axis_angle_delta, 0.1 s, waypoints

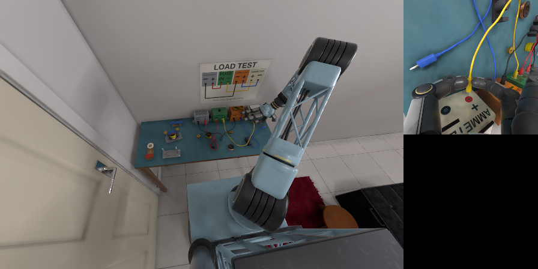R 624 -298 836, 0 55 -84, 1 84 55, 4, tips 0 -17 158, 30 124 158, 0 11 160, -30 126 156. Camera 12 195 1664, 55 -8 -83, -15 -99 0

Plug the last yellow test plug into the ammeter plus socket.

position: 0.9 -0.1 0.0; rotation: -0.03 0.02 1.00 4.1; gripper: 0.0; thumb: 0.0 1.5 -0.9; index: 0.0 0.0 0.0; middle: 0.0 -2.4 -1.6; ring: 0.0 0.1 -0.1
